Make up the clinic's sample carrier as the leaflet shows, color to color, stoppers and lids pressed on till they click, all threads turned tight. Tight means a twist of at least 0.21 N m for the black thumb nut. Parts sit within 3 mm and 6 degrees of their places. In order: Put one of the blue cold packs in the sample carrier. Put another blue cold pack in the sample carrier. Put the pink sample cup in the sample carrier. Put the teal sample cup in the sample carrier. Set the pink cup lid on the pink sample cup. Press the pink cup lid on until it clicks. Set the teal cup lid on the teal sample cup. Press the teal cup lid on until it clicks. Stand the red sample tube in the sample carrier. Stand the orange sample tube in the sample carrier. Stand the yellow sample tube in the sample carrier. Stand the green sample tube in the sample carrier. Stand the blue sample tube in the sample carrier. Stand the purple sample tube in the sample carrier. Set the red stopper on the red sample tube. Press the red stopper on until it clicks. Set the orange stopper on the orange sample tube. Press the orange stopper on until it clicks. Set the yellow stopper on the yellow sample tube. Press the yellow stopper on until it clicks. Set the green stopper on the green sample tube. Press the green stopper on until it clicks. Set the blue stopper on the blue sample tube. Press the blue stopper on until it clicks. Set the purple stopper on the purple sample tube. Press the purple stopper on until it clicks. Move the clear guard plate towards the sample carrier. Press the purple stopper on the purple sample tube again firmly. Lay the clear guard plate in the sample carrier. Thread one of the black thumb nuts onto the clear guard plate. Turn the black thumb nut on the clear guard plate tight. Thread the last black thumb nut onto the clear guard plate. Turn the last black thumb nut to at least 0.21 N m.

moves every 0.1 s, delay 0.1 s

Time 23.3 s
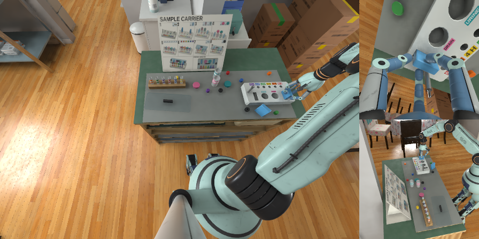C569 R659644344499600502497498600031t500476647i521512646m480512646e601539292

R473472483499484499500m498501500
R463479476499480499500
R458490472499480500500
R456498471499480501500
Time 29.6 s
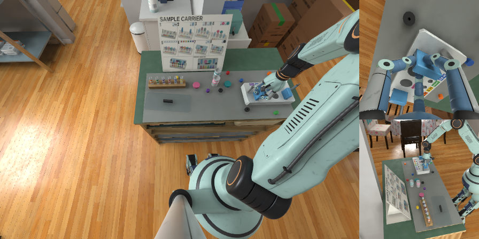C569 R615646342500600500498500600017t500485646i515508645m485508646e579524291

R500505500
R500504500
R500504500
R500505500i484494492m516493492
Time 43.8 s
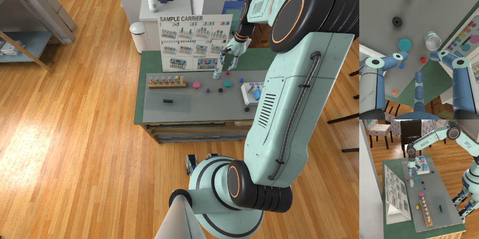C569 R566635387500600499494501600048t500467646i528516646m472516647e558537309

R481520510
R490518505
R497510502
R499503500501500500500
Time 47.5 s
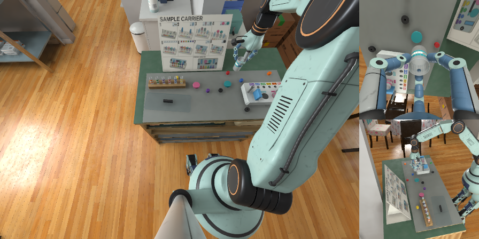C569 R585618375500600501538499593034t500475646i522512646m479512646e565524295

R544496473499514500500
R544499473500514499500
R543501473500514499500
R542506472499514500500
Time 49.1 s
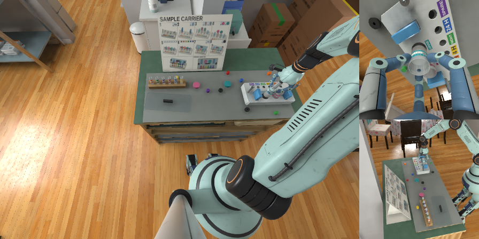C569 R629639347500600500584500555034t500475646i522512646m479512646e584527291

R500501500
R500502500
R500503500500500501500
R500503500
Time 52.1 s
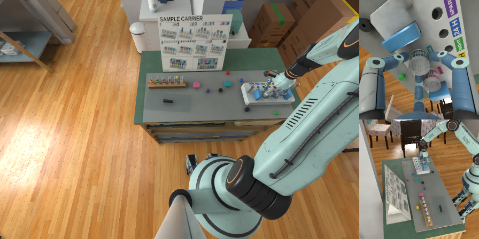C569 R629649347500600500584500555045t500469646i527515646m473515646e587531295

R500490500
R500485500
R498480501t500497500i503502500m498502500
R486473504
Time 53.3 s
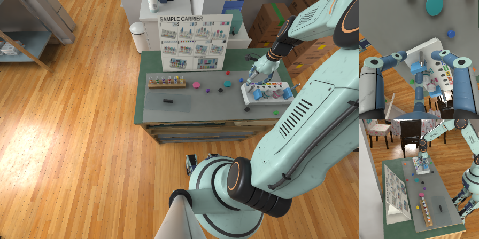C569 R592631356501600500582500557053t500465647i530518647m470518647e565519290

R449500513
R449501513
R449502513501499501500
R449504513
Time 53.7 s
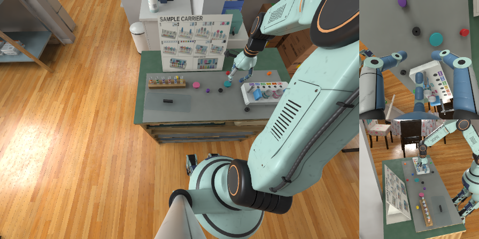C569 R570631362501600500581500558053t500465647i530518647m470518647e557520292

R449506513500499500500
R450509512500498500500
R451512512
R452518512
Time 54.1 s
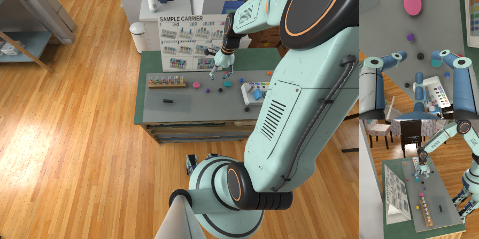C569 R547635367501600500580499560053t500465647i530518647m470518647e548524297

R456524512500499501500
R464529509
R474532506501499501500
R486528503501499501500
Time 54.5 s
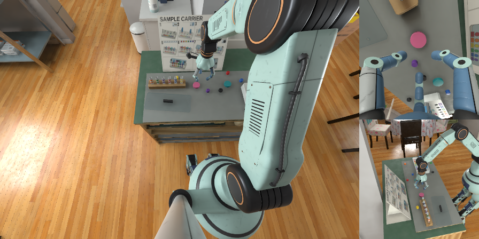C569 R529646372501600499579500561053t500465647i530518647m470518647e541532305

R495522501
R499512500
R500504500
hold
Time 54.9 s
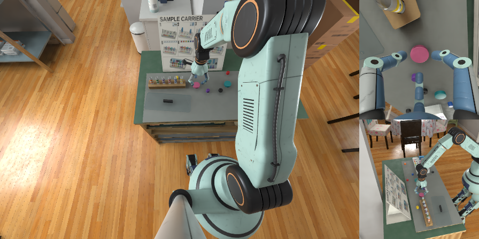C569 R527654372500600500579500562053t500465647i530518647m470518647e540536307

hold
R501507500
R501514500
R501517500
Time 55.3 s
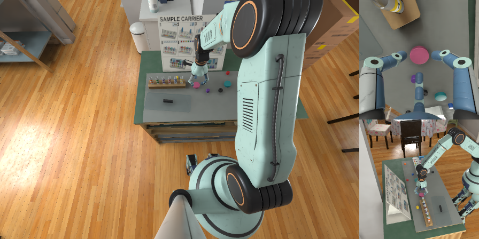C569 R527657373500600500579500562053t500465647i530518647m470518647e540537309

R500515500
R500512500
R500508500
hold
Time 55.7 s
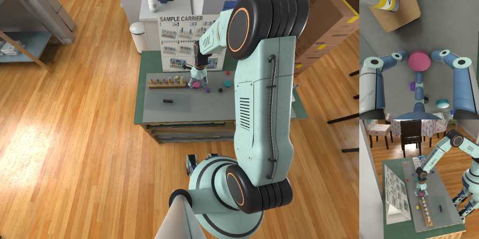C569 R527662373500600500579500562053t500465647i530518647m470518647e540540311

R500501500
Rt500506500i494497500m506496500
Rt500512500i489494500m511493500
Rt500509500i492495500m508495500
Rt500503499i495497498m505497498
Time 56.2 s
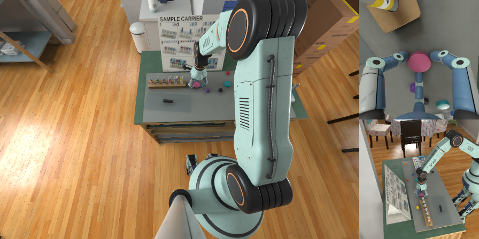C569 R527662373500600500579500562042t500471647i526515647m475515648e539540311

Rt500505497i491495495m509495495
Rt500507497i490494495m510494495
Rt500507497i491495496
hold
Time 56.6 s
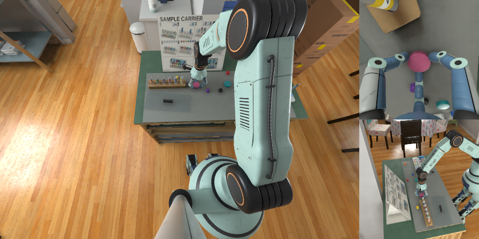C569 R527662373500600500579500562041t500471647i525514646m476514646e539540311

hold
R500497500m509495497
R500493500
R502485500
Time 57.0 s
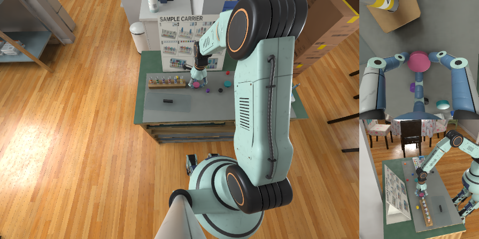C569 R527661373500600500579500562041t500471646i525514646m476514647e540539310

R505476499
R513466497
R523460495
R532463493
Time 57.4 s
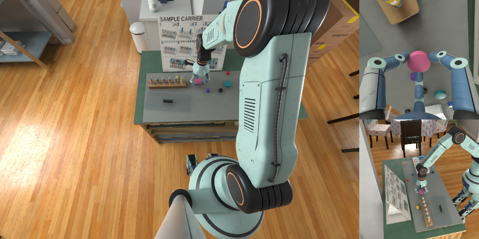C569 R531649372500600500579500562041t500471646i525514646m476514647e544531303

R540469492
R545475491
R547482490
R549486490
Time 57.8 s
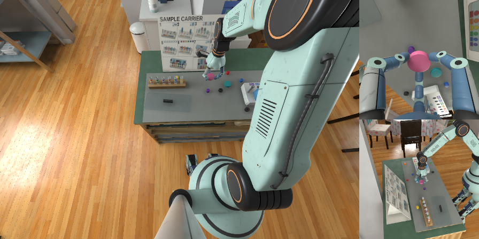C569 R549636368500600501579500562041t500471646i525514646m476514647e552523296

R549489489
R551491489
R551493489
R551495489
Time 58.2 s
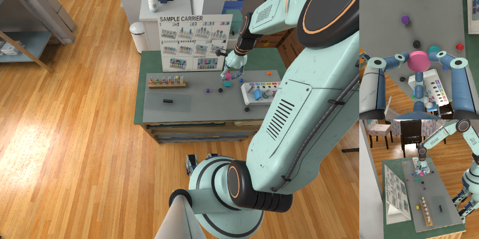C569 R572632363499600501579500562041t500471646i525514646m476514647e560520292

R551497489
R552498489
R551499489
R552500489
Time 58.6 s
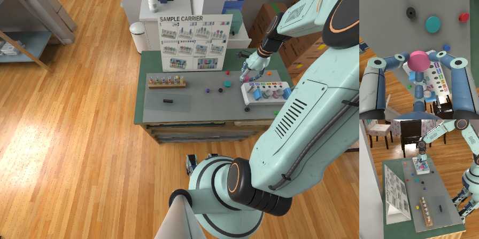C569 R594630358499600501579500562041t500471646i525514646m476514647e569521290

R551500489499500499500i492495497m508494496
R551500489
R551500490
R551501489
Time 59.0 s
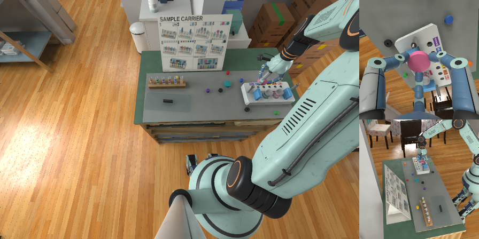C569 R617630353500600500579500562041t500471646i525514646m475514646e579524291

R550502489
R547505490
R539509492
R527512494
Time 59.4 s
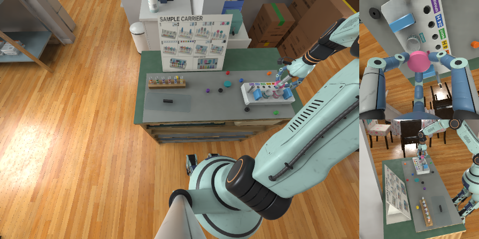C569 R638632349500600500579500562041t500471646i525514646m475514646e589529291

R515513497
R507509499
hold
hold
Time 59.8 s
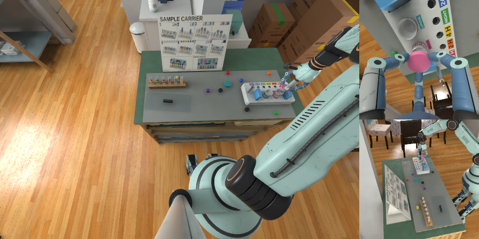C569 R645636347500600500579500562041t500471646i525514646m475514646e592532292

R499500500
hold
R500501500
R500502501
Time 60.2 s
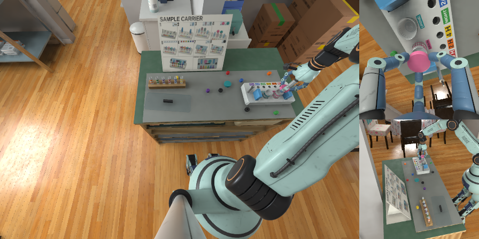C569 R644636347500600500579500562041t500471646i525514646m475514646e592532292

R500503501
R500503501
R500504500t500508497i493494497m508495497
R500504500
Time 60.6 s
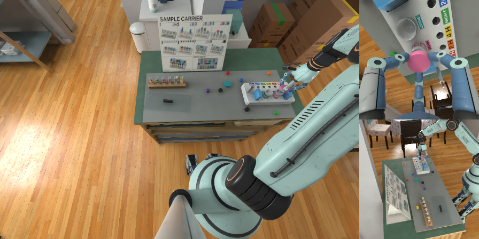C569 R645638348500600500579500562041t500471646i525514646m475514646e592533293

R500504500
R500505500
R500505500
R500505500
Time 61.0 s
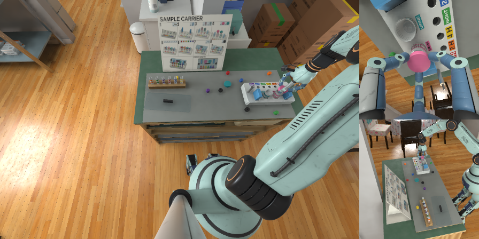C569 R645640348500600500579500562041t500471646i526514646m476514646e593533294

R500505500
R500505500
R500505500
R500505499i491495497
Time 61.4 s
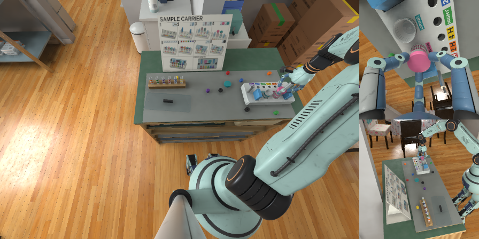C569 R645642348500600500579500562041t500471646i526514646m476514646e593534294

R500505499
R500505500
R500505500
R500504500
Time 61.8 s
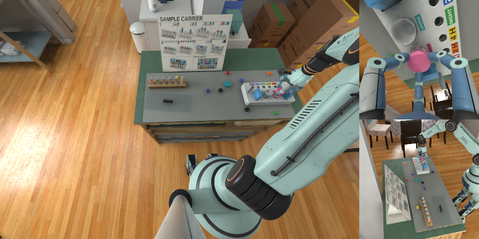C569 R645644348500600500579500562041t500471646i525514646m475514646e594535295

hold
hold
hold
Rt500504499i496498499m504497499
Rt500499500i499500500m501500500
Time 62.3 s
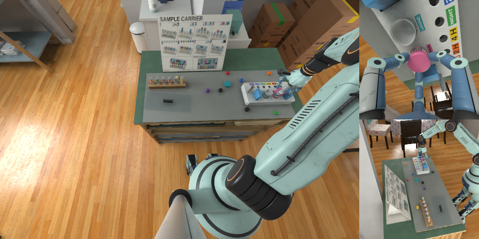C569 R645645348500600500579500562041t500471646i525514646m475514646e594535295

Rt500498500i502501500m498501500
Rt500496500i504502500m497502500
Rm497502500
Rm497502500
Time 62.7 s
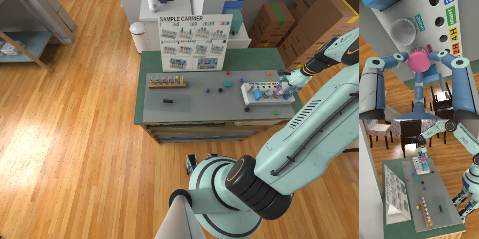C569 R645645348500600500579500562048t500467646i528516646m473516646e594535295

Rt500499500i502501500
Rt500499500m498501500
Ri501501500
Rt500499500
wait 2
R500495500
R500490500i499500500m501500500
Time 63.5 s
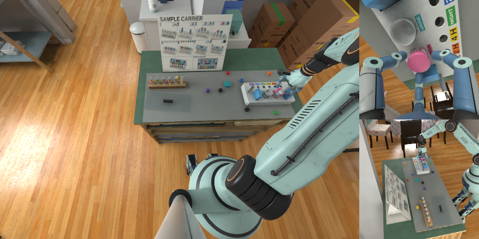C569 R644645348500600500579500562053t500465646i530517646m470517646e594535295

R500490500t500506499i492496498m508496498
R499493500t500500501i499500500m501500500
Rt500508498i489494497m511494497
R500499500t500499501i502501501m497501501
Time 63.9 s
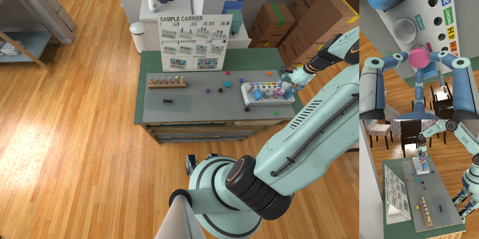C569 R644641348501600500579500562046t500468646i526516646m474516646e593534294

Rt500505500i497498501m503498501
Rt500509501i493496502m506496502
Rt500511501
Rt500506498i492495497m508496497
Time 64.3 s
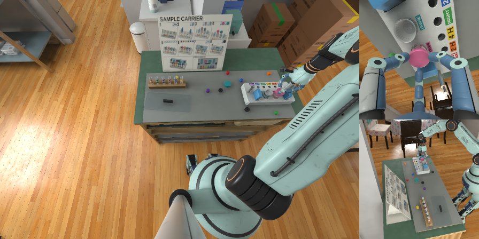C569 R644641348500600500579500562033t500476647i521513647m478513647e593534294

Rt500503500i497498500m503498500
Rt500508497i491494496m510494496
Rt500501501i501500501m500500501
Rt500507498i491495496m509495496
